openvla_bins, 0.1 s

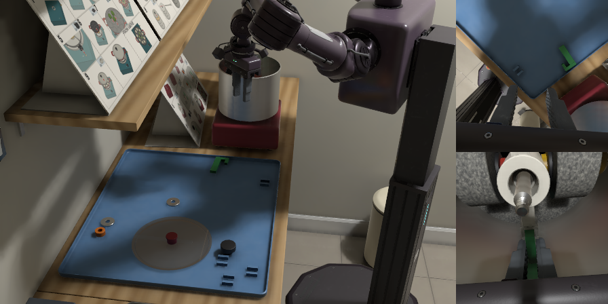R -7 -247 1918, -33 79 53, -12 52 -85, 10. L 39 -165 1594, -1 86 51, -58 -42 70, 37. Base. Camera 1008, 1 -85 -52

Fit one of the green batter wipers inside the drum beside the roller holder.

128 127 127 128 128 128 45 123 139 141 124 118 124 85 128 128 128
